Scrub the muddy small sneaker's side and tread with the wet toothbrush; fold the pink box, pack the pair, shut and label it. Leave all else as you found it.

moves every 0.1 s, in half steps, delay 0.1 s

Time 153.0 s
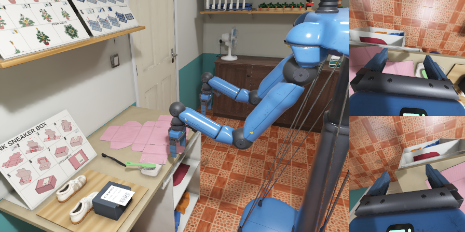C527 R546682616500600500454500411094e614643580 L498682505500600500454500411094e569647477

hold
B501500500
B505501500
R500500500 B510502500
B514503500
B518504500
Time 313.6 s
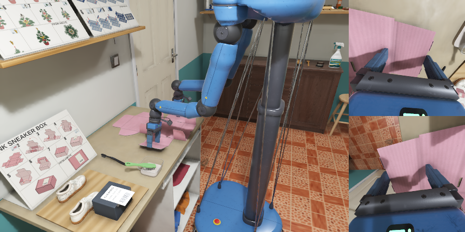C527 R504697650510596525464526410094e572625610 L462697544489596474465472411094e533626516

R494488481481500506500 L507486517517500493500
R491468473468500511496 L510466524529500488496
R489458470464500513500 L512456529535500485500
R489454468464498513488 L513454531537500484488
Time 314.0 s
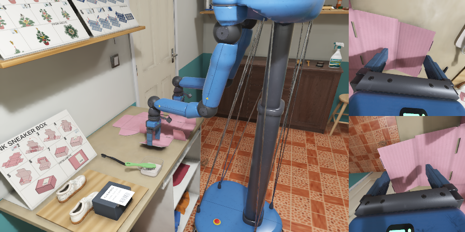C527 R503692648505599512463513408094e573625611 L463692546494599486464485408094e534626514

R488458466467498514500 L514458533537500484500
R489464468469500513480 L514464533533500486480
R487470469473500509500 L514472533528500488500
R487476469477500507494 L514476533524500490493
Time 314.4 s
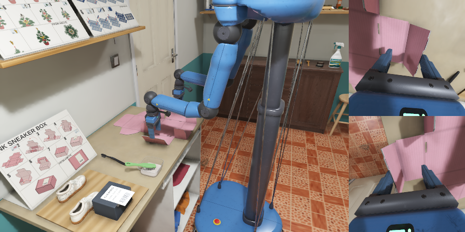C527 R501683641496599489464488408074e575626612 L465683553504599510464511407075e535627512

R488484466479500507500 L515484535522500491500
R489490468483500507496 L511490532519500494496
R488494472487500505500 L510496528515500494500
R492500475489500505500 L510500524511500495500
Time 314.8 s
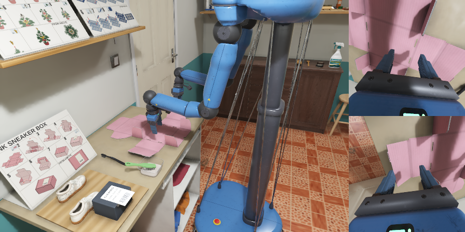C527 R498680634491596475465473410064e575625612 L468680560510596525465527410064e535627511

R494502485 L506500515
R499502498 L502500499
R509498520506500498500 L493498477494500502500
R518500542511500495500 L482500458489500505500
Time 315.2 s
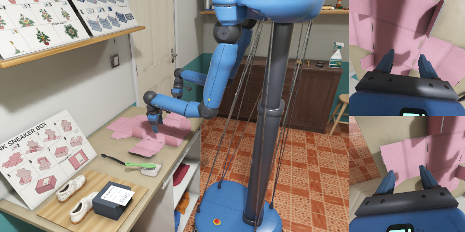C527 R497680632490595472465470411064e575625612 L469680562511595528465530411064e535627511

R521506556513500495500 L478508447487500505500
R523512560513500495500 L478512442487500505500
R520506552511500495500 L479504446489500505500
R519492544509500496496 L482492453491500504496
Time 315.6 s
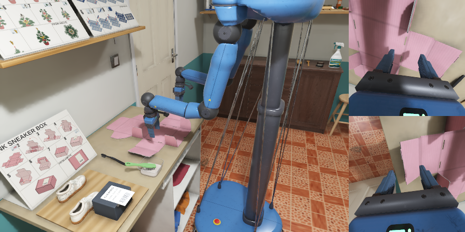C527 R502682644493598481464480409064e574625614 L464681550507598519464520409064e535627510

R515474535509500496500 L488476466491500504500
R510466524507500497500 L493466477492500501500
R505476511 L495476489
R502492504502500499500 L498492496498500501500
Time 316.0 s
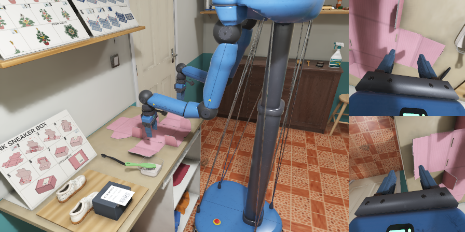C527 R504676651495599487464486408060e574625615 L462676543505599513464514408060e534627509

hold
hold
hold
hold
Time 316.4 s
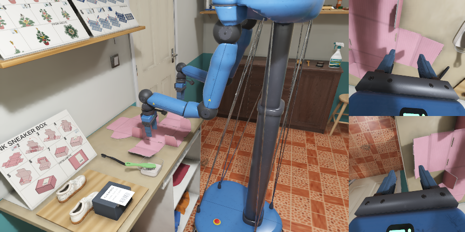C527 R504676651496599487464486408060e574625615 L462676543505599513464514408060e534627510

R495504487495502504503 L487504484504502498503
R489510474488506507509 L471508467509504496508
R487518464482506510500 L456512453513504495500
R486522461479506511511 L449516446517506493512
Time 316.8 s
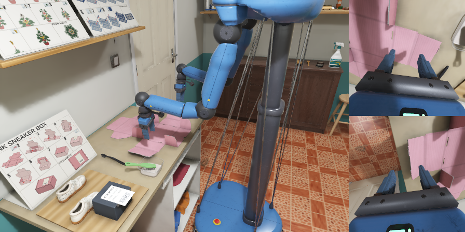C527 R503677647491598481462479410060e575625615 L457677538507598517462519409060e531626509

R487530464478506509500 L451524445518506492500
R489536470482506508500 L456536451518506492500
R491540478487504505500 L472556469517504493500
R494540485491500504500 L486568488514502496500
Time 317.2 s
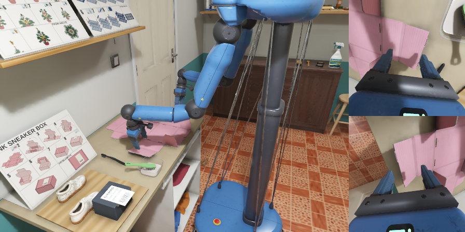C527 R500685640484593468460464416071e576625615 L447684527515594530460534415072e519623506

R496532491494500502500 L497562499510500498500
R498524494496502502500 L503544501506500498500
R498512496 L503522501
hold
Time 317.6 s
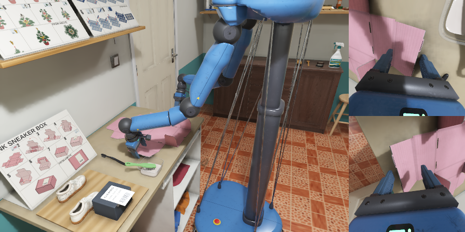C527 R499692638483592464460460418071e575625615 L446696526518591537460541418072e513620504

L500500500
hold
hold
R495502487 L505500511
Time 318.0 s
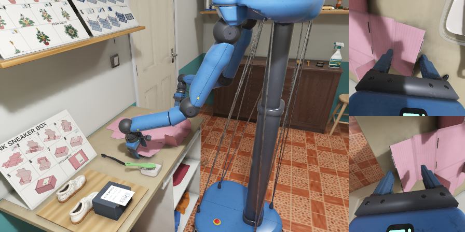C527 R499691638483592464460460418071e575625615 L446697526517591537460540418072e513620504

R487502475500498500497 L509498522500500500497
R487488473 L511482521
R491474478 L510462518
R494470481 L514456522
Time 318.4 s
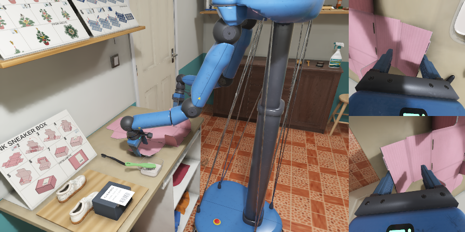C527 R496690633483592464461460417069e575625614 L448694530517592536460540417072e515621505

R496472480498500501494 L519460531
R497474484 L527464543501500497494
R501478487500500500497 L535468553501498497491
R505484491 L540476559
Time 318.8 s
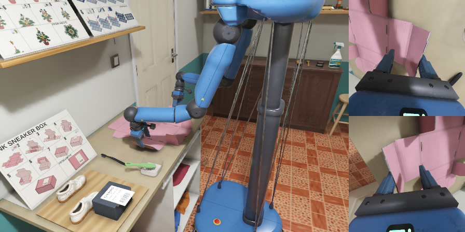C527 R496684629483592464460460417060e576626612 L453685538517592536461540417060e521623507

R511490495498498501497 L546484563500500500497
R514494496 L547492565
R512498497500500500497 L545498561502500499496
R512502502500500500500 L539502551
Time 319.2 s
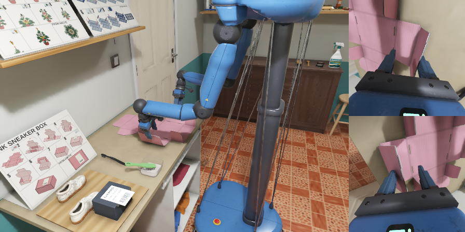C527 R498682628483592464461460417055e578626611 L462682552517592536461539417054e529626509

R512504503500498500496 L532504539502498499497
R511504506 L519502525
R510502509 L512502512
hold
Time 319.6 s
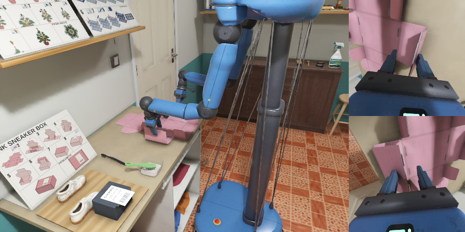C527 R501682630483592464462460417051e580627611 L468682559516592536462540416052e534627510

R502500506498500501503 L501500497
R508498518 L492498482
R517498534500500500509 L483498466502500499509
R521506545 L479506455
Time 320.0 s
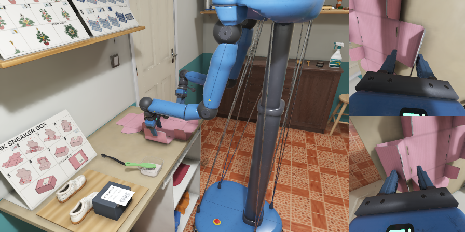C527 R502682633483591463462459417051e580627611 L467682556517592537462540417051e534627510

R523516549500500500513 L477516451500500500515
R522532547 L478532453
R520540548 L478540453
R520526548504500498500 L477526451496500502500
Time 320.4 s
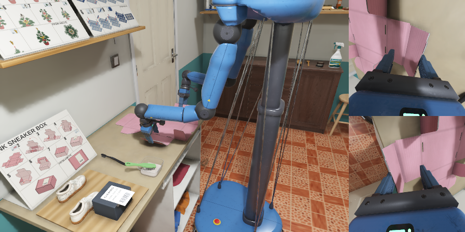C527 R507687644483591463462459417066e579626614 L463688546517591537462541417066e531626508

R521500545509500496494 L480500452491500504494
R517464534517500493500 L486464467483500507500
R510438518520500491500 L492438482480500509500
R504454505515500494500 L499454492485500506500
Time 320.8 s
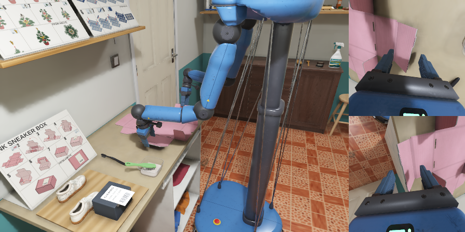C527 R511684652486595471461468414066e579626616 L458684537513595529461532414063e529626507

L504484498494500502500
L501500502
L498502501
hold
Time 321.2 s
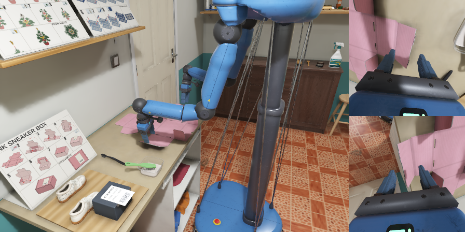C527 R512680652488596475460473412060e579626615 L458681537511596525460527412060e530626508

hold
R502498499
hold
hold
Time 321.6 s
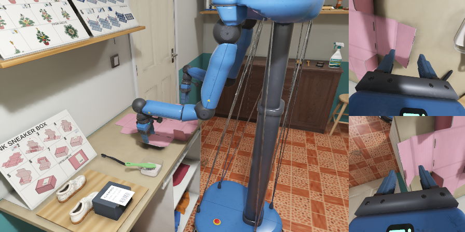C527 R511680652488596475460473412060e579626615 L458681537511596525460527413060e530626508

R468482496508500503500 L504496516498516505500
R433464491518500506500 L511492530498536510497
R403462482521500504500 L515488541495550515500
R383470469519500503495 L516486549496560517500
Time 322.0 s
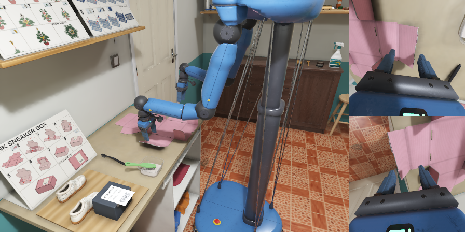C527 R502676651486598484461479410060e577626615 L460679541511597521443523421060e531626508

R374484459516500497500 L519486555496564517500
R377498454511502491484 L519484555494566516500
R394512455506502482500 L518484553494564516497
R418518461503502477487 L516484554495562515495
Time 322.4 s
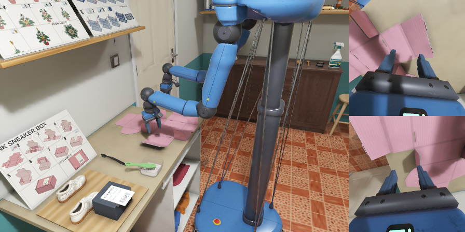C527 R475673642491599494459491409046e558619617 L464676553506599512410511458054e533626512

R447514472502502473500 L518486553495562513500
R471510482498502470500 L517484551494560511500
R491524489498500479500 L518484553494560511500
R503546492500500494490 L520484557494564511500
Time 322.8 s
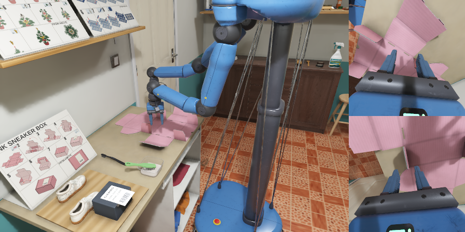C527 R464677636512599495457500410040e534603619 L468673565500600506400500504052e533626515

R511560495 L518486549493556509500
R510558498498500501470 L513488536494540507497
R506538500 L509494520497524503500
R500514500e486480504 L503498507
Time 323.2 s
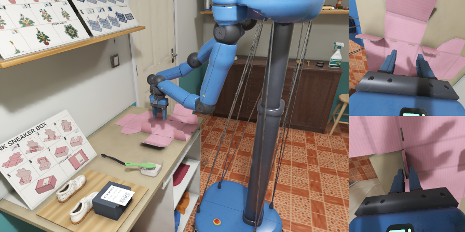C527 R466689635514599494457500410009e527596620 L471670574495600502409495541052e532625520

Re496492500
hold
hold
hold
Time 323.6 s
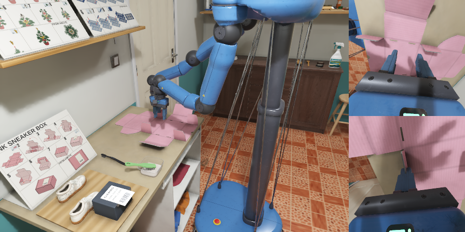C527 R466690635513599494457500409002e525592621 L472670575495600502410495542049e532625520

hold
R501502497505500507500
R505498496511500511500
R508496494512500512500
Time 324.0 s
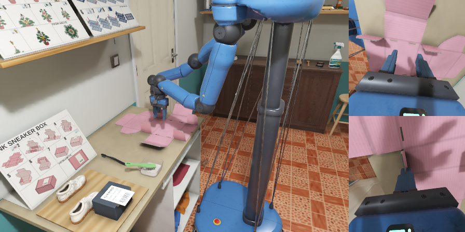C527 R466690635511599496458501409002e528597620 L471670575495600502409495542049e532625520

R510494492516500517500
R513492490521502524500
R514490487525502529500
R518490486532504534500
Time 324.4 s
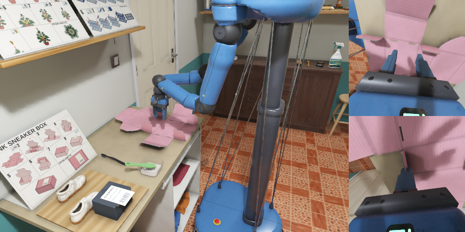C527 R468687633497599510456507411002e544612613 L471670575495600502409495542049e532625520

R525488481540508544500
R530490479542510549500
R530492479541512550500
R530496479541514550500
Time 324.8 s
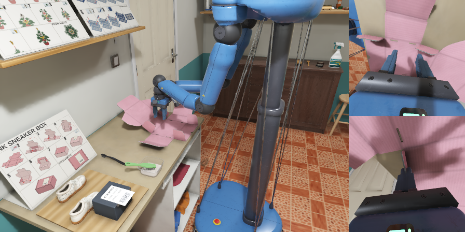C527 R473684629468586540446518418002e568624604 L471670575495600502409495542049e532625520

R530500479539514551500
R533502480533510553500
R534504483528506556500
R533508486525502555500 L496508502498500494500
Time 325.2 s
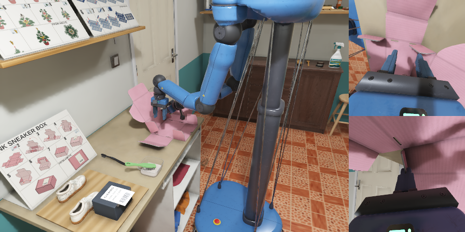C527 R479684625445554564432515428002e586628601 L471670575495600502409495542049e532625520

R531510485524500551500 L491522504493500483500
R521506487516498537500 L489520505493500483500
R507502495507498517500 L493510503
L498502501499500498500
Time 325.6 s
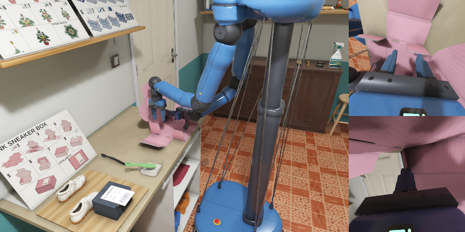C527 R485685622432526569430504429002e590628601 L470673576504600498409505542049e527623524

hold
hold
hold
L491514504494502492500
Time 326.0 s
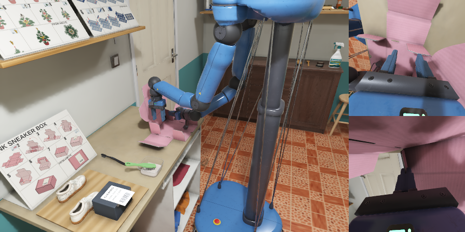C527 R485685622432526569430504429002e590628601 L470673576505600498409505542049e527623524

L483528507491504484500
L487530505493502483500
R501500502502500504522 L494526502495500487500
L500516500497500493500
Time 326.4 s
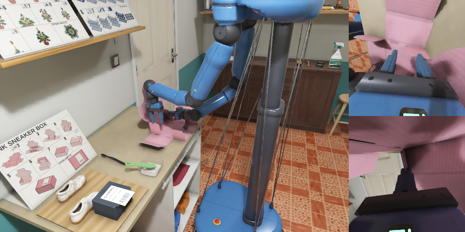C527 R485686622432526569430504429002e590628601 L467679577515599493411517543049e521620529

R503498501502500506528 L502510499
hold
hold
hold
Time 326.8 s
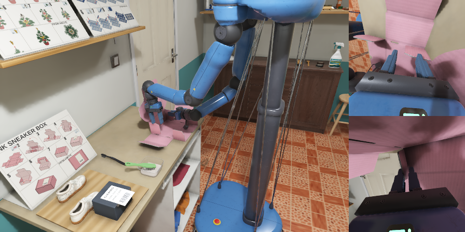C527 R485685622432526569430503429022e590628601 L467680577516598492412518543049e519618530

R498500501
hold
R502498499503502503504
R514494487
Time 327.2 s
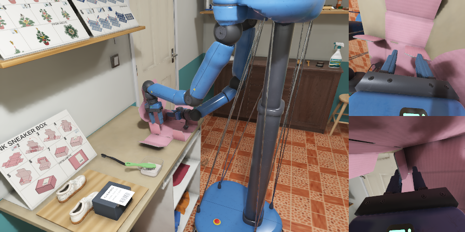C527 R485685622432525568430503429034e590628601 L467679577516598492411518543049e519619530

R531490472500500500500 L503510497
R555482460493494488500 L507510495
R573478456484488477505 L512512493
R594486465476478469500 L516512491
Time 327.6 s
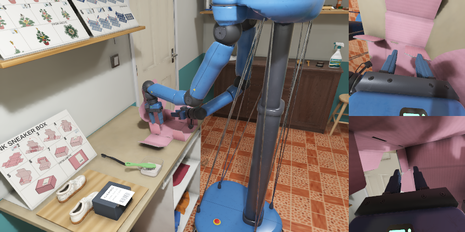C527 R494682615432533565432504427039e598628603 L468680577516598493412518543049e519619530

R610496478469466463500 L516510491
R602498485471464467500 L512510493
R580498490477472477500
R547500493486484488500
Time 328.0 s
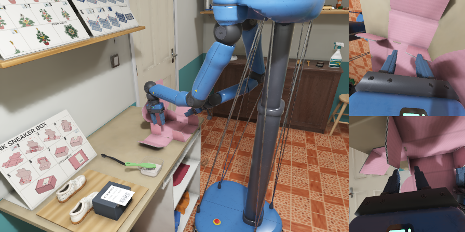C527 R516681610431561539452502413039e625622614 L470680575516598492412518543049e521620528

R516498496
hold
hold
hold
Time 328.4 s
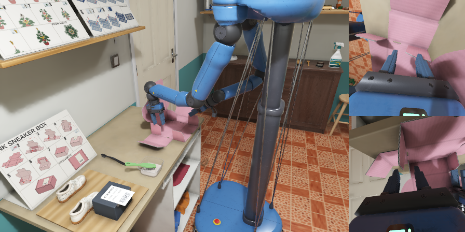C527 R520681609431564534456500410039e632619616 L470680575516598492412518543049e521620528

hold
R512526486499504498500 L500506496497504499500
R523550473499508498491 L500506496499508498500
R521552478 L500506496499506498500
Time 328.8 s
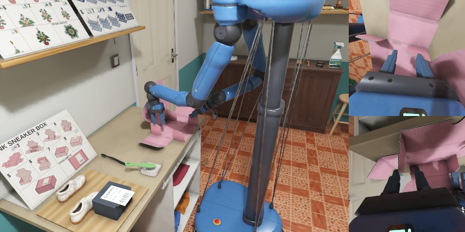C527 R522685607432565535454500411039e631619617 L470680575516598492413518545049e521620528

R515544489
R509526496500500500500
R507520497497500499460
L502506499
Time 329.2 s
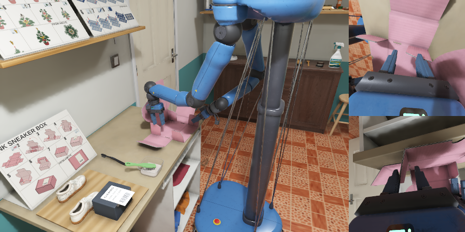C527 R525691605432564537452501412041e626620622 L470680575516598491413518547050e521620528

hold
hold
hold
hold
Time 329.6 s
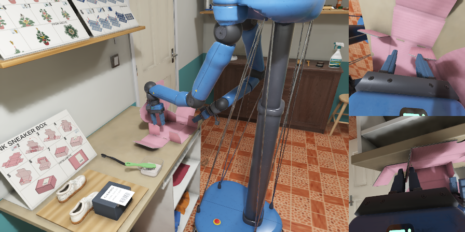C527 R525691603431563535453498412014e626620622 L470681574516598491413518547049e521620528

R505516513
hold
hold
hold
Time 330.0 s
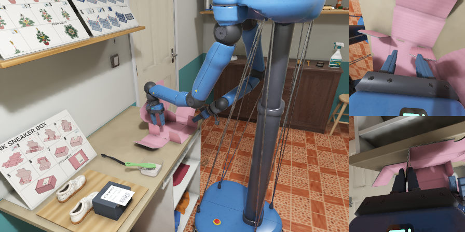C527 R524690603430563534453496412012e626620622 L470681574516598491413518547049e521620528

R503508507503502497515
R500500500499500498500
R502502504501500497500
R504504505500502500521
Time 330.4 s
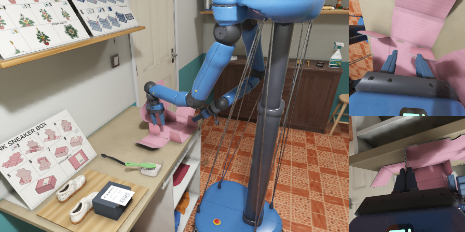C527 R524690602430563533453494412010e627620622 L470680575516598491413518547049e521620528

R501506497477508512500
R501508493455514521500
R500512496464510517500
R499514498484502509472
